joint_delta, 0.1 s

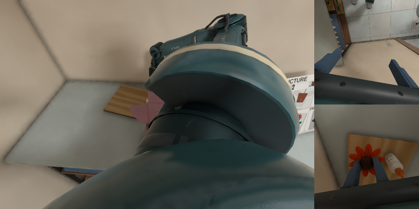R joints 89 95 -117 84 -87 61 140, 302 -616 119, 2 -1 -100, -46 89 -2, 29. L joints 135 42 -105 106 -54 97 -118, 381 168 482, 0 0 -100, 0 100 0, 110. Torso joints 499. Base. Head -66 48. Camera 61 -72 625, 27 -61 -74, -91 -41 0

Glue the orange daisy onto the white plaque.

R503608540558470549512494 L502499501498502503500500 T498 B500500500 E500500
